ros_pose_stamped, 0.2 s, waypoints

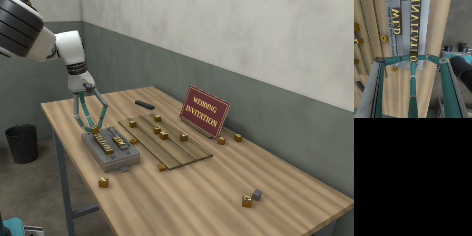R 425 -235 76, 16 -1 -99, -87 47 -15, 16, tips 0 -18 200, 15 11 200, -7 4 196. Base. Camera 150 -1178 529, 51 76 -40, 84 -54 3
pose: {position: {x: 0.4247, y: -0.2348, z: 0.0763}, orientation: {x: -0.511, y: 0.856, z: -0.047, w: 0.068}}
gripper: {position: 0.0165}
thumb: {thumb_x: 0.0000, thumb_y: -0.0176, thumb_z: 0.1997}
index: {index_x: 0.0148, index_y: 0.0105, index_z: 0.1999}
middle: {middle_x: -0.0069, middle_y: 0.0043, middle_z: 0.1962}
base: {forward: 0.0000, left: 0.0000, turn_left: 0.000}

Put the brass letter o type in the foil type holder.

pose: {position: {x: 0.4256, y: -0.2353, z: 0.0675}, orientation: {x: -0.514, y: 0.853, z: -0.050, w: 0.074}}
gripper: {position: 0.0016}
thumb: {thumb_x: 0.0000, thumb_y: -0.0090, thumb_z: 0.1968}
index: {index_x: 0.0071, index_y: -0.0017, index_z: 0.1958}
middle: {middle_x: -0.0063, middle_y: 0.0040, middle_z: 0.1960}
base: {forward: 0.0001, left: -0.0001, turn_left: 0.000}
